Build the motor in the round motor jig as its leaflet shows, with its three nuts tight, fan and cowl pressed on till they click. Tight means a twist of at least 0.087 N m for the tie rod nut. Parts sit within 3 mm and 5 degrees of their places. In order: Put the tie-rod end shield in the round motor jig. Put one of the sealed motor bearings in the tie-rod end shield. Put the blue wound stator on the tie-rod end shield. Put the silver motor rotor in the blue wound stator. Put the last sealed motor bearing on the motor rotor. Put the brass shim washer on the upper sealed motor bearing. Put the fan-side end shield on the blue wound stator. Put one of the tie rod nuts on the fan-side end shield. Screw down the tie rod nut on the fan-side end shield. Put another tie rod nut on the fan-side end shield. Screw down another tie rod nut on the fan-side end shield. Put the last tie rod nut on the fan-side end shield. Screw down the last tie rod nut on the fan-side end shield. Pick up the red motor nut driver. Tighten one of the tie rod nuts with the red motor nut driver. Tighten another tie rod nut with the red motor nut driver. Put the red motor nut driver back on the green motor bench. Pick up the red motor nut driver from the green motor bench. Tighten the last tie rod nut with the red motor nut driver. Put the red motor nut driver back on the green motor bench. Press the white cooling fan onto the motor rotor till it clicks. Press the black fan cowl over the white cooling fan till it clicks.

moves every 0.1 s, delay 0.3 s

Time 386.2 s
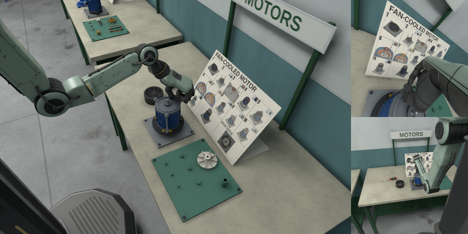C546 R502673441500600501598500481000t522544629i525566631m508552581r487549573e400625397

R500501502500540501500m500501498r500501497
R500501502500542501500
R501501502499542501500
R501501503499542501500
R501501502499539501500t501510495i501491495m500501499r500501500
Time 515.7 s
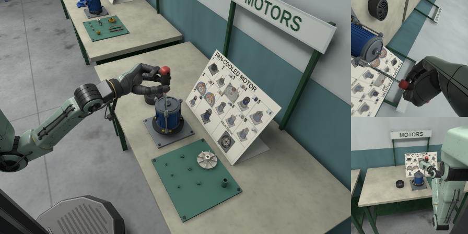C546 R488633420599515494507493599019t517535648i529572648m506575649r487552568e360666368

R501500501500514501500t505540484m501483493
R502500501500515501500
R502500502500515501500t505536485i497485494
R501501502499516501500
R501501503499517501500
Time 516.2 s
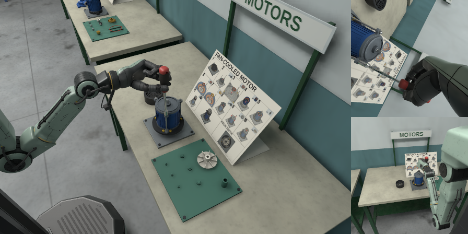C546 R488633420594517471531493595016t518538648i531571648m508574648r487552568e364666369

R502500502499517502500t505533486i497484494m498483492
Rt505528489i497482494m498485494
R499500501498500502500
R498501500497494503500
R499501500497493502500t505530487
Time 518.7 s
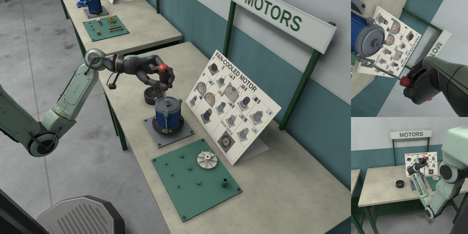C546 R489633420571517432569500572006t520543647i531568648m509568648r487552566e378664383

R498501501501491502500
R498501500501489502500t505532486m498488494
R498500500501490502500
R499498500501493502500
R499496501501496501500
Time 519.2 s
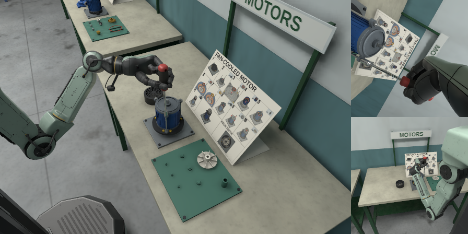C546 R489633420578517439562500579005t520543647i531568648m509567648r487552567e374665378

R499493501
R499490501
R499487500
R500485500t504530487i496480492m499487494
R500484500t502524490
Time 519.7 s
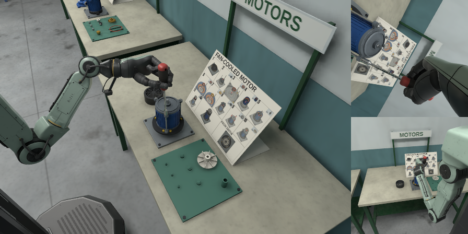C546 R489632420583518447554500584005t520544647i531569648m508567648r487552568e374665377

R500486500500500501500t502520491i496484493m500492497
R500492499t502521491i496483493m500492497
Rt502522490
R500500500i498482492m499492496
Rt503524490m499491496
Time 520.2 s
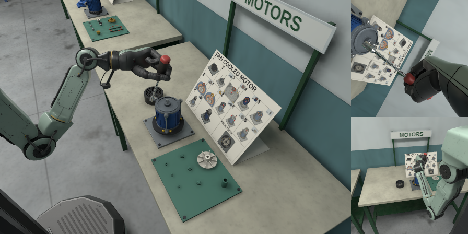C546 R488624420583519447554500584000t520552644i529564647m507562646r487552568e378665381

R500499502
R500497508503500500500i499481491m500492496
R499497515507500500500
R499501525512500503500i500480491m500492496
R499505533517501507500m500491495
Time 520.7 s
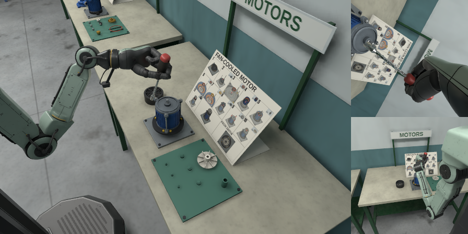C546 R489624421583519447554500584000t519552645i527564647m507561646r487552568e378664382

R500507536520502512500t504525489
R500508535521502516500i499481491m499490494
R501510535522503518500
R501511536522504518500t502525489i498483492m499489494
R501514539521505518500
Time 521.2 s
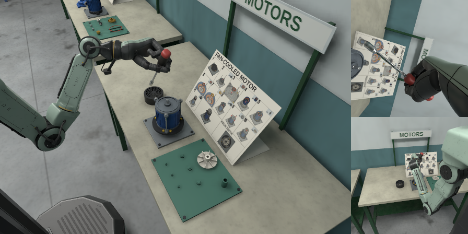C546 R488627437577544454557483580000t520551646i528563647m508560646r487552568e387661393

R501517541520506519500i496486494
R501520544519507519500
R502523546518508519500t502526488i494489495m500489493
R502527547516509518500i495487494
R501530547514508517500
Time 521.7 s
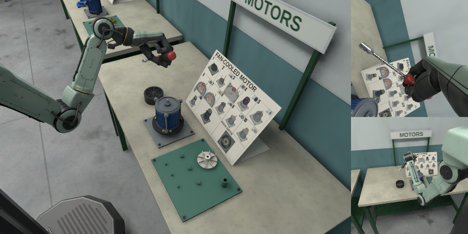C546 R487637459551582473572477565000t520551646i532561647m507560646r487552568e399653407

R500532547512507515500t502525489i497485493
R500533546510507513500
R500535545508505511500
R500536544507504509500
R500537543506503507500i496486494m498488493
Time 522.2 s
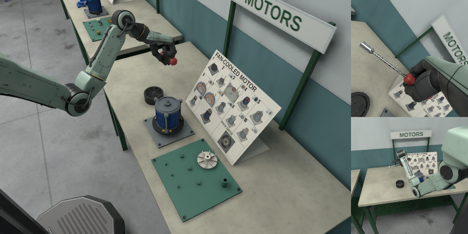C546 R486654486518598490587489547000t520551646i531561647m508560646r487552568e406645418

R500537542505502505500
R499536538504500503500
R499533535503499502500i494488494m497487492
R500532528502499501500
R500532519
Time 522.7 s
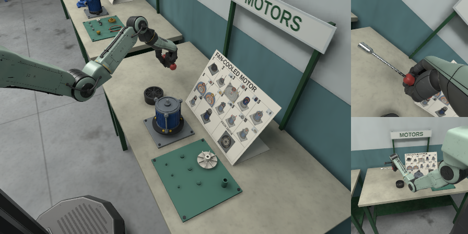C546 R486674510502600498592499540000t520550646i533561647m509560646r487552568e409636429

R499531509501498499500t502526489i497485493
R500526503
R501518500
Rm497486491
R500501499501500500500
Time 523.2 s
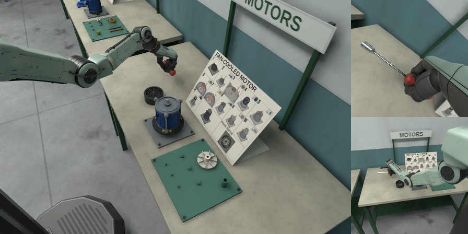C546 R485692521499600499591501542000t520550646i530562647m510559646r487552568e411630434

R500499500
hold
R499503499501501499500
R498509499503501498500
R497514498504502498500
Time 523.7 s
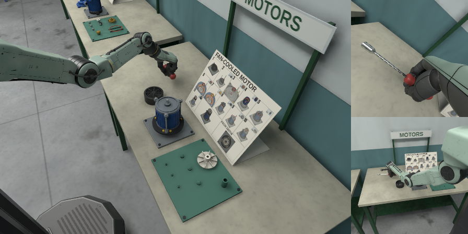C546 R485695521499600500591501542000t519551646i530562647m507559645r487552568e411630434

R497516497505502498500
R498513498504502498500
R498510499503501499500
R499507500
R500507499
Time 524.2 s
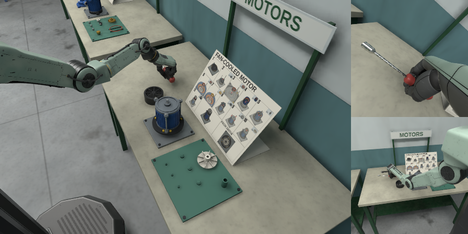C546 R484701520503600506592495539000t519551646i530562647m506559645r487552568e408635431

R500505500t501513495i498493497m500492495
Rt500501500i500499500m500499500
R500500500t500499500i500501500m500501500
hold
Rt500500499i500500499m500500499
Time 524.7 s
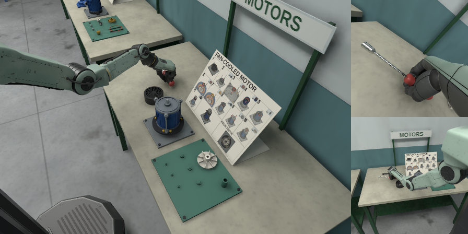C546 R484705521503600508592494538000t519550646i530562647m507559645r487552568e408635431

Ri500501499m500500499
Rt500498500i500503500m500503499
Rt500497500i500504500
Ri500502500m499502499
Rt500499500m499499499
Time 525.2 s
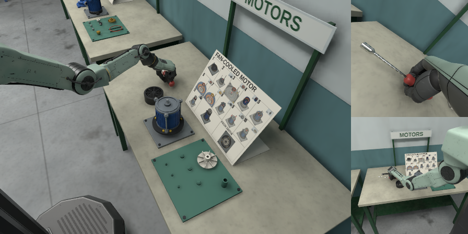C546 R484705521503600508592494538000t519548646i530564647m507562646r487552568e408635430

Rt500496501i500504501m499504500r500499502
Rt501492502i500507502m500508502r500496505
Rt501492502i500507503m501510503r500498508
Rt500494501i500505502m501508502r500498508
Rt500495501i500505501m503506501r500500509
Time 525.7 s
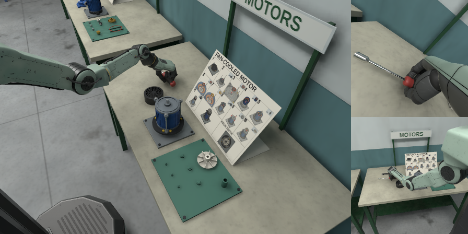C546 R484705521503600508592494538007t519543647i530569648m506569647r487551568e408635430

Rt500495501m502505501r500499505
Rm502503500r500500502
Rt500497500m501500500
Rt500495500i500502500m500499500
hold
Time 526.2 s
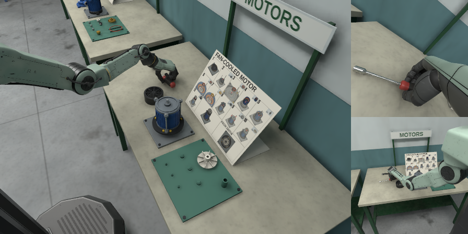C546 R484705521503600508592494538026t519534649i530577650m508582650r487548580e408635430

Rt500494500i500504500m499501500
Rt500491500i500507500m499505500
Rt500489499i500508500m499508499
Rt500490499m500505499
Rm500502500
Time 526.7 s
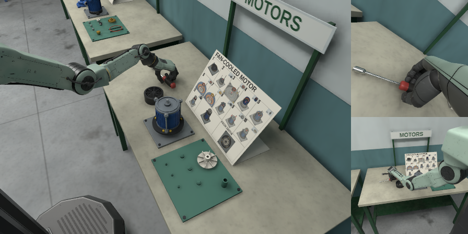C546 R484705521503600508592494538034t519529649i530581650m508582650r487548580e408635430

hold
Rt500500501
Rt500501501
Rt500503501
Rt500503501
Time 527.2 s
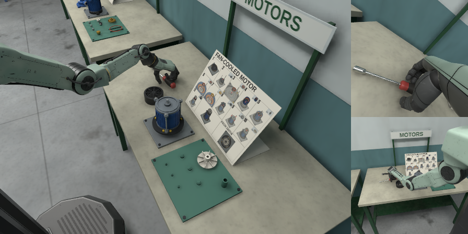C546 R484705520503600508592494538050t519519648i530588650m508588650r487548580e408635430

Rt500504500
R500496500t500504500
R500489500t500505500
R500480500499500500500t500503500
R499475500498500500500
R499470500497499501500
R499467500496498502500
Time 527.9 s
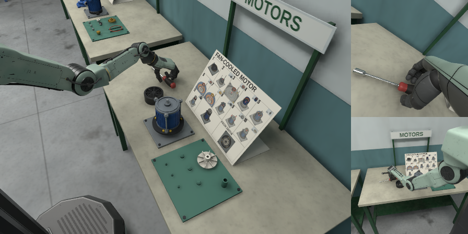C546 R484700520503600507592494538045t520524649i530588650m508588650r487548580e407636430

R499468500496498502500
R499475500496498502500
R500484501
hold
R500499500
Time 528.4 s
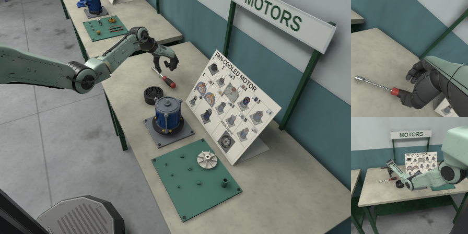C546 R483684520501600501591499541044t520525649i530588650m508588650r487548580e408634432

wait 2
Rt500499500i500502500m500499499
Rt499491501i498511502m499488494
Rt500478502i495524502m499474476
Rt500469500i493527500m499467454
Rt500472497i493523497m501478449
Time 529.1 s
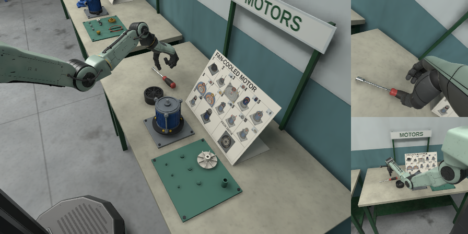C546 R483683520500600500591500541046t519523649i530591651m508585648r487548580e409633432

Rt500483497i497515497m500491468
Ri496508497m501499486
Ri497503499m500500496
Rm501500497
hold
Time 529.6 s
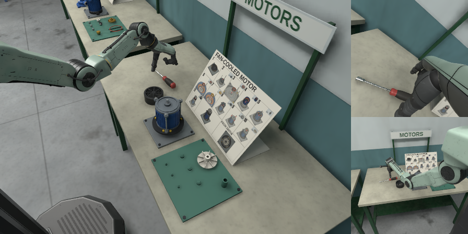C546 R483683520500600501591500541081t519488648i522624649m507552592r487548580e409633432

R501499497t500507501i500497501
R504496489t500510501i500493501
R507492478500501500500t500512501i500490501
R512487465t500511500i500490500
R515483456499502500500t500511500i500490500
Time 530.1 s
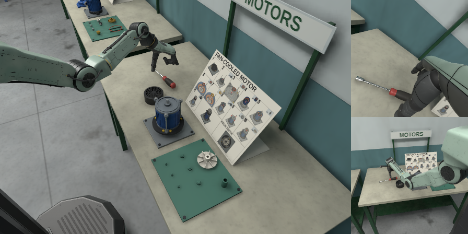C546 R484682518500600500591500541074t519493648i520621650m508552590r487548580e409634431

R517481450499502501500t500510499i500490500
R518481447500502501500t500510495i500489498
R519481446500503500500t501511488i500489492
R519480446499503500500t502511483i501490487
R519479446499502501500t501506488i502491484
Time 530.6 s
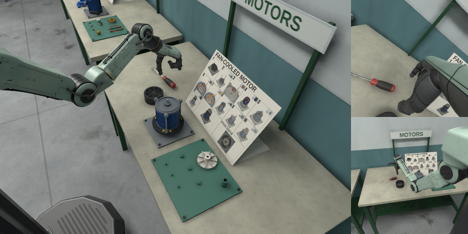C546 R492673494500600501592499538048t520511647i520604649m508552590r487548580e410643418

R519480445499502501500t501506491i502491488
R519481445499503501500t501507496i502491494
R519484445499503501500t501509497i501491498
R519486445499502500500t500508499i500495500
R519490444499502500500t499497501i500499499
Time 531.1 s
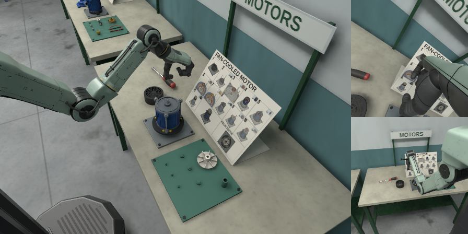C546 R502662465500600501594499534026t522524630i522587631m508552590r487548580e414647405

R520497443499503500500t500503498i501492497m500500498r500500498
R520504443499503501500t500498500i500499500m499500500r499500500
R519511444500503501500t501504500m500500501r500500501
R518516446500503500500t501504499i500498500m500500501r500500501
R518520447t500499500i500501500
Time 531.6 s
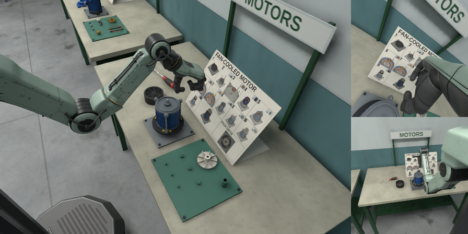C546 R513658434500600500596500529016t522530628i524578629m508552588r487548579e419648392

R518522448499502500500t500501500
R517525448499503500500i500502501
R517525450500503499500i500501501
R516523453500502499500
R514519459500502499500
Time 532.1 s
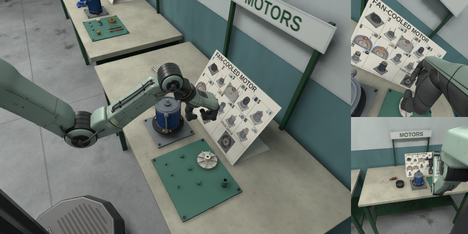C546 R523670404499600500597501525015t522532629i523580630m508552589r487548580e420650379

R510513471
R506508482499501499500
R503504492
hold
hold
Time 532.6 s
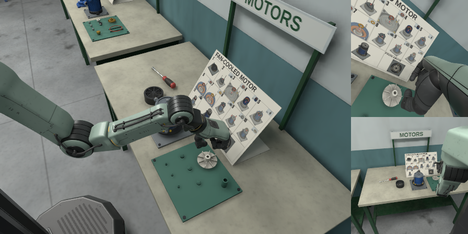C546 R530679385500600500597500522015t522532629i523581631m508552589r487548580e420650372

hold
hold
R499509502
R499521504
R498531506
R498535507
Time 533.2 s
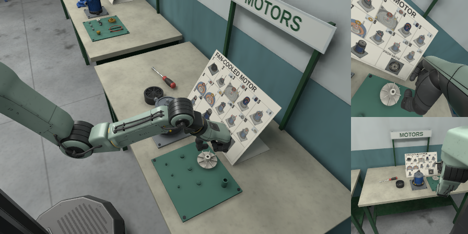C546 R530680384501600500598499522015t522532629i523581631m508552589r487548580e420651372

R498532506
R499524504500501500500
R499517502
R499513501
R499511500
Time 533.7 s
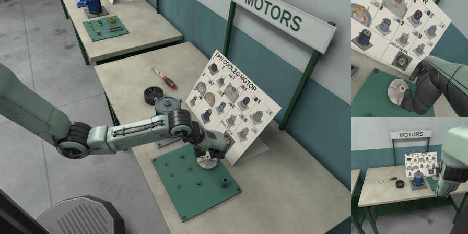C546 R529696388500600500598500522015t522532629i523581631m508552589r487548580e416653373

R499510500
R500506500
hold
hold
R500500500
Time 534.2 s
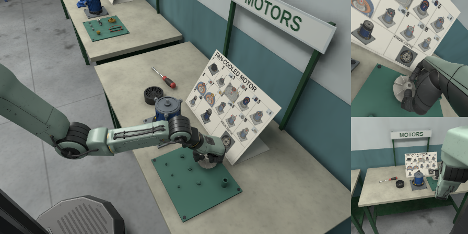C546 R529703388500600500598500521015t522532629i523581631m508552589r487548580e415653373

Rt500501500i500498500
Rt500505500i500495500
hold
Ri501495500
Ri501495500
Rt500496500i501495500
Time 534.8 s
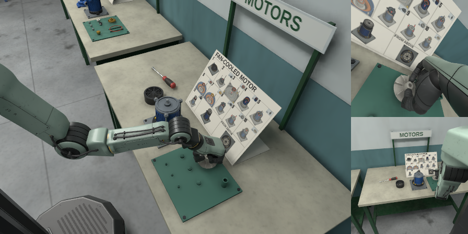C546 R529703388500600500598500521010t522536629i523577631m508552589r487548580e415653373

Rt500501498i500496498
Rt502512495i502490494m500500497r500500497
Rt502521490i503484489m500500496r500500496
Rt503522490i504482490
Rt502522490i504480489m500500496r500500497
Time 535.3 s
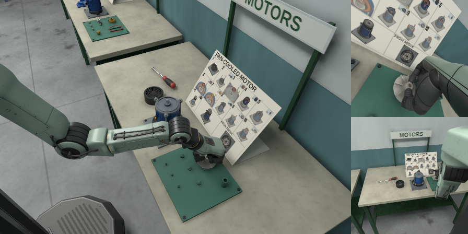C546 R529703388500600500598500521007t522536628i524572630m508552589r487548579e415653373

Rm500500496r500500497
Rt503522489m500500496r500500497
R500498500i504479487m500500496r500501497
R500495500m500500496r500501497
R500491500
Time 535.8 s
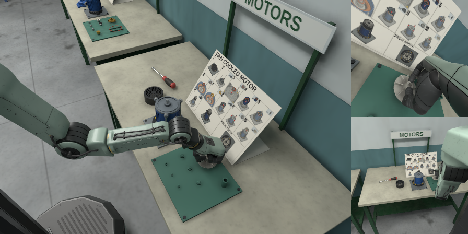C546 R529703388500600500598500521005t522538628i525573631m508552582r487549573e415653373

R500486500m500501497r500501497
R500478500
R500472500
R500472500m500501499r500501498
R500477500
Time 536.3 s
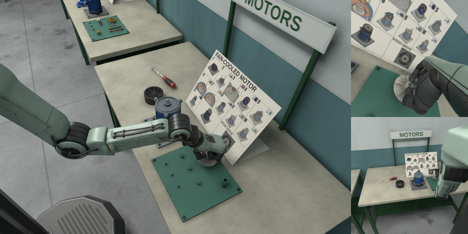C546 R529696388500600500598500521006t522538628i524573631m508553577r487550569e416653373

R500486500
hold
hold
hold
R495494506
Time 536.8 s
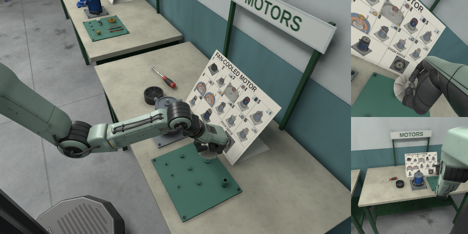C546 R529687388500600500598500521006t522538628i524573631m508554576r487551567e418652373

R489487514
R482479522
R476473528
R472469532500501500500
R470467536
R468468538501501500500
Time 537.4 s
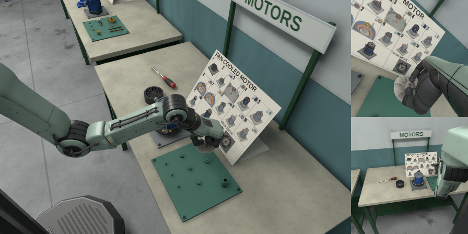C546 R523680395501600500598500521006t522538628i524573631m508554576r487551567e414654376

R467471539
R465477541500501500500
R464483542
R466489540500500500500
R470493536
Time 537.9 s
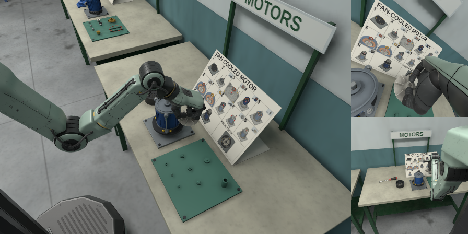C546 R506663415502600501598497519006t522538628i524573631m508554576r487551567e408656384

R477496527
R485497518500501501500
R493499509
R498500503501500500500
R500500500
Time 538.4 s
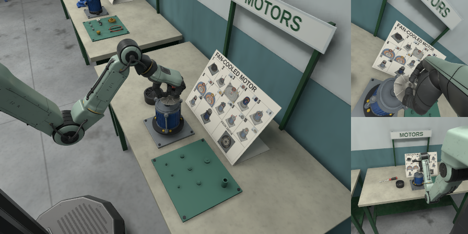C546 R490658433503600500598497518006t522538628i524573631m508554576r487551567e402657391

hold
R500500500
R500506500499500501500
R500511500
R500512500
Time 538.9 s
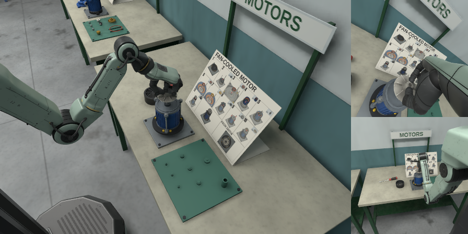C546 R489658435503600501598497518006t522538628i524573631m508554576r487551567e402657391

R500510500
R500506500
R500504500
R500505500
R500506500
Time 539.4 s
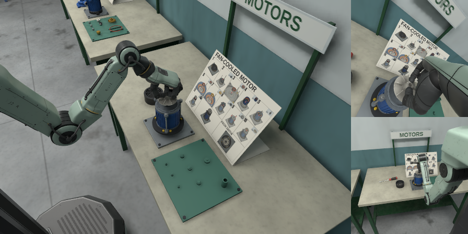C546 R489663435502600500598498518006t522538628i524573631m508554576r487551567e399658390

R500507500
R500507500
R500505500
R500504500
R500504500499500500500
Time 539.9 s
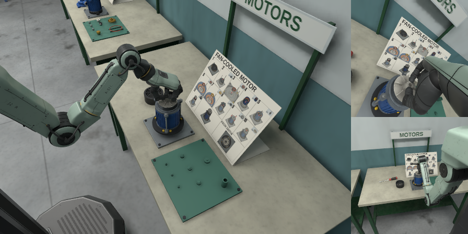C546 R489666435502600500598498518006t522538628i524573631m508554576r487551567e398659389

R500505500
R500505500t504521490r500501500
hold
hold
R500501500
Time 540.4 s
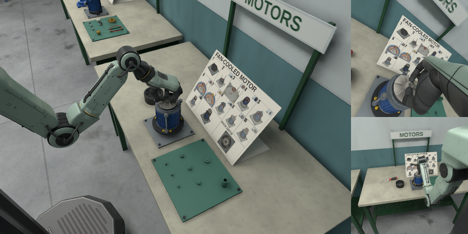C546 R489667435503600500598497518006t522538628i524573631m508554576r487552567e397659389

R500498500
R500497500
hold
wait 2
Rt502511495i502488494
Rt499500500i500499500
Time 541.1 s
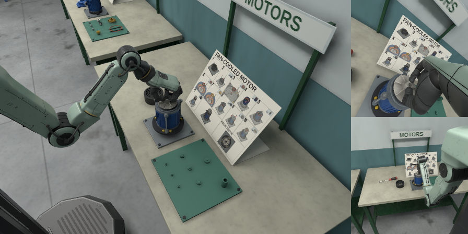C546 R489667435502600499598498518006t523538628i524573631m508554576r487552567e398659389

R500498500t500499500i500501500
Rt500499500
Rt500500499i500501499
Rt500499499
Rt500495499i500505499m500500501r500500501
